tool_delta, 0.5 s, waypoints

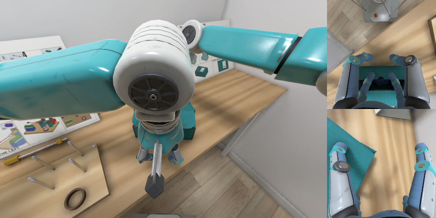R -31 256 380, -54 84 11, 30 6 95, 126, tips 0 -89 114, 87 0 115, 0 88 115, -87 0 115. L -5 262 144, 1 99 15, -75 11 -66, 51, tips 0 32 123, 32 0 123, 0 -32 123, -32 0 123. Base. Head 1 43. Camera 1169, 0 69 73, 100 0 0

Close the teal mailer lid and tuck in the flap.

R505499493500500500500t500500500i500500500m500500500r500500500 L483483516500500500501t500500500i500500500m500500500r499500500 B500500500 E500500
